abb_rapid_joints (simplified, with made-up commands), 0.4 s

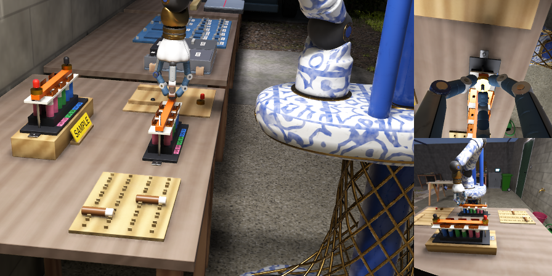R joints -53 42 -63 119 49 50 165, 456 20 105, 0 -2 -100, -92 40 -1, 22, tips 0 -19 147, 15 9 148, -17 10 147. Torso joints 591. Base. Camera 265 1389 557, 6 -92 -39, -99 -9 5
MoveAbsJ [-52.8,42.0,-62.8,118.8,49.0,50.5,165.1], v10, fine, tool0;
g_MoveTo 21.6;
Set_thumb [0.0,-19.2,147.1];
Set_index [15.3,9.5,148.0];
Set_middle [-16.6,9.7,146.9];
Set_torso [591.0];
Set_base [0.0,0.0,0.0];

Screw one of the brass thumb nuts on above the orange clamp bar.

MoveAbsJ [-52.9,41.8,-63.1,118.7,48.8,50.7,165.2], v10, fine, tool0;
g_MoveTo 28.5;
Set_thumb [0.0,-22.9,146.0];
Set_index [18.9,11.3,146.9];
Set_middle [-20.0,11.9,146.2];
Set_base [0.0,0.2,0.0];
